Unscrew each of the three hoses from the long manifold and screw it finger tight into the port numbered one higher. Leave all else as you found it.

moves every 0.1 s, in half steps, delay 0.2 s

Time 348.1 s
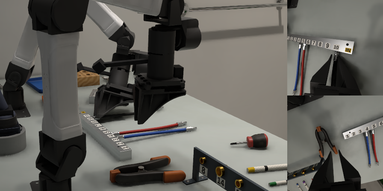C518 R498594496497600500463499593021 L468617564484584448454540579019

L491508504560502533487
L492504501523502514500
L499500498492502497500
L504498494450500476500
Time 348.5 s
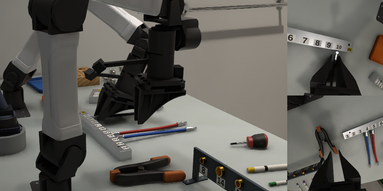C518 R498594496497600500463499593021 L468618565459591496450481585015

L505496491413500455500
L505494491389500439500
L505492491385500434500
L503492492407502446500
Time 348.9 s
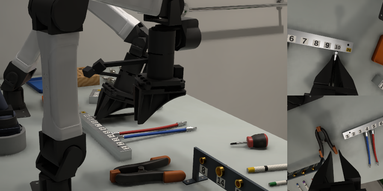C518 R498594496497600500463499593021 L468618565467592478449502586010

L504492494440502463510
L504492494477502482509
L504490494509502501500
L499498498547500523500
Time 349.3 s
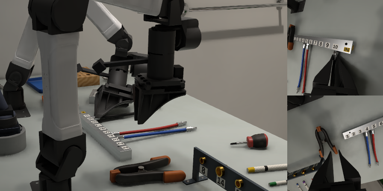C518 R498594496497600500463499593021 L468617565492573432459560568020

L498504501584502542500
L499504503608502554500
L497504503614502558500
L491506504590500548500
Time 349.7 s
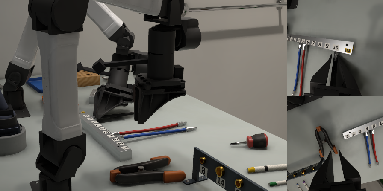C518 R498594496497600500463499593021 L468617564484584448454540579019

L491508504559500531487
L492504501523502512500
L501500497491502495500
L503500497452502475500
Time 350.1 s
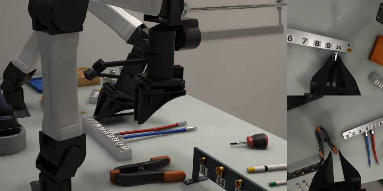C518 R498594496497600500463499593021 L467618565458591497450480585011

L505496496413502455500
L505494496389502439500
L505492496385502436500
L505492496410502447500
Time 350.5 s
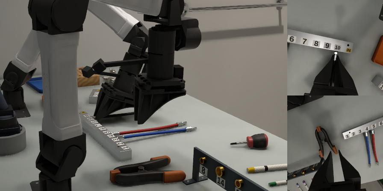C518 R498594496497600500463499593021 L467618565467592478449502586010

L503494497441502464510
L505492496477502482509
L505492496508502499500
L502500499549502523500
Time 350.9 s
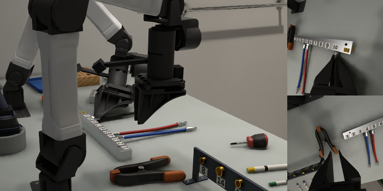C518 R498595496497600500463499593021 L468617565492572431458560568019

L501508502585502542500
L499508503611502555500
L495506504614502558500
L491506504593500549500
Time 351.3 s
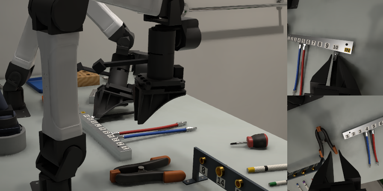C518 R498594496497600500463499593021 L468617564484583447454541579019

L491506504563502534487
L492506501534502518500
hold
hold
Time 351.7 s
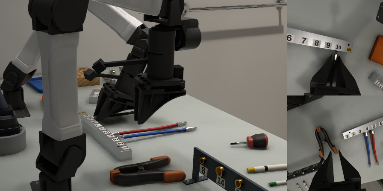C518 R498594496497600500463499593021 L467618565458591497451480585011

hold
hold
L499500498493500499500
L503496497479500492500
L505496496444502472500
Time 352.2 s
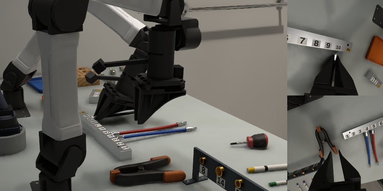C518 R498595496497600500463499593021 L467618565456590502451475584010

L507494495412502453500
L508492494387502440500
L507488497385502434500
L506488498406502444500
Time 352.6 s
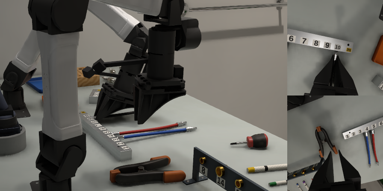C518 R498595496497600500463499593021 L468618565467592478449502586010

L503490497441502460510
L503488497477502482509
L503488497508502499500
L499496498549502523500
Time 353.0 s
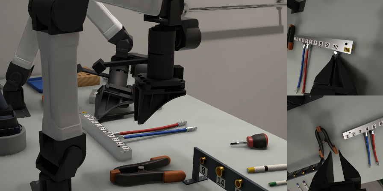C518 R498595496497600500463499593021 L468618565492572431458560568017

L497504499585502542500
L496504500608502554500
L492506501611500557500
L489510505590500548500
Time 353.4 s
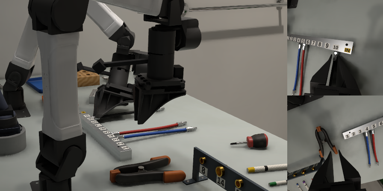C518 R498595496497600500463499593021 L468617564484584448454540579019

L491510504560502533487
L494504502523502514500
L502498499491502495500
L505496496452502475500
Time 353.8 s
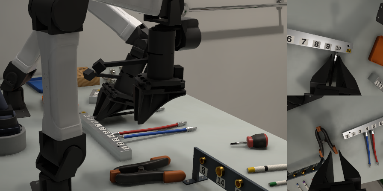C518 R498595496497600500463499593021 L467618565458591496450481585017

L507494495413502455500
L508492494387502440500
L508492494385500434500
L507492497408500444500
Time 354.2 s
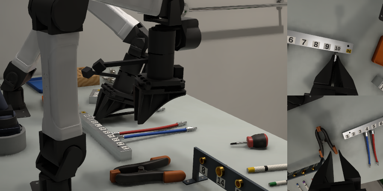C518 R498595496497600500463499593021 L467618565467592478449502586010

L506492498441502460510
L506492499479502481509
L508490499508502499500
L503498501547500523500
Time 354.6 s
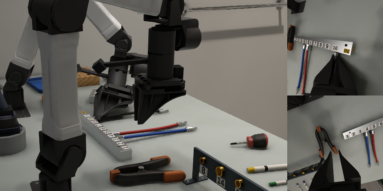C518 R498595496497600500463499593021 L468618564492572431458560568020

L499506503585502542500
L498506501608502554500
L492506501612500558500
L490506502593500549500
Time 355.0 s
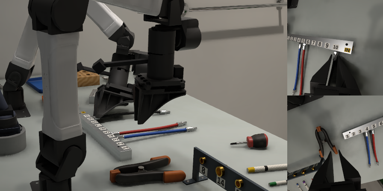C518 R498595496497600500463499593021 L468617564484584448454541579019

L490506502562502532487
L494502501523502514500
L499498498491502495500
L504496494450502476500
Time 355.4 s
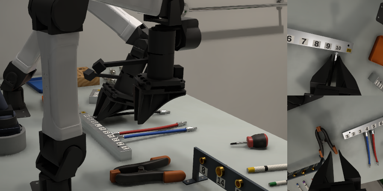C518 R498595496497600500463499593021 L467618565459591497450481585017

L507494495413502455500
L506492493387502440500
L506490493383502435500
L505490496407502446500
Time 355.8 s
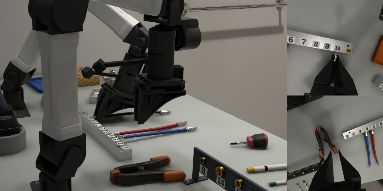C518 R498595496497600500463499593021 L467618565467592479449502586010

L505490496440502463510
L506488498477502482509
L506488499509502496500
L503496501548502521500
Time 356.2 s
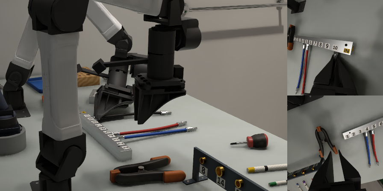C518 R498595496497600500463499593021 L468618564492572431457560568012

L498506501585502542500
L498504501608502554500
L492504501612502558500
L489506505590500548500
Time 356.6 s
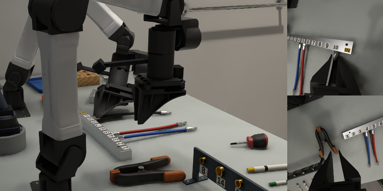C518 R498595496497600500463499593021 L468617564484584448453540579019

L488508503560502533487
L494504501523502514500
L499500498492502497500
L505498496452500475500
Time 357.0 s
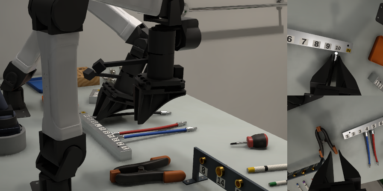C518 R498595496497600500463499593021 L467618565459591496450481585019

L507494497415500454500
L509486501391498440500
L509482501387498435500
L506484498408500448500
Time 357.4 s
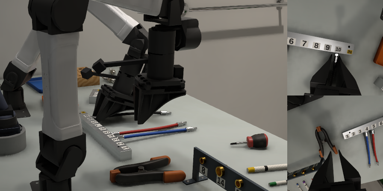C518 R498595496497600500463499593021 L467619564467592477450503587015

L504484498440500463509
L504484500478498483500
L505486502509498501500
L501498502548498525500
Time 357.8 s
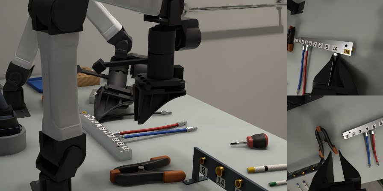C518 R498595496497600500463499593021 L468618564492572431459561568019

L500506504586500543500
L498506501609502556500
L493506503614502558500
L488508503590502548500
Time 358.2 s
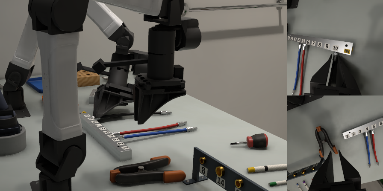C518 R498595496497600500463499593021 L468617564484584447453541578019

L490508502563502534487
L494506501532502519500
hold
L497504499506500504500
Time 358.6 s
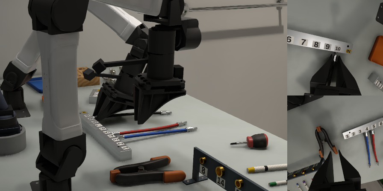C518 R498595496497600500463499593021 L467618565458591497451481585013

hold
hold
L500500500495500498500
L502496499480500489500
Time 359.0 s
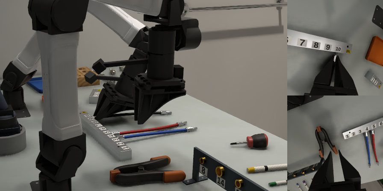C518 R498595496497600500463499593021 L467618565456590501452475584010

L501494497446500471500
L502492495410500454500
L502490495390500441500
L502488495386500438500
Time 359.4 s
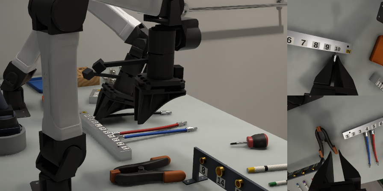C518 R498595496497600500463499593021 L467618565465592485450495586010

L500490496411500449500
L500490496439500465510
L504490498477500486509
L506490499508502503500
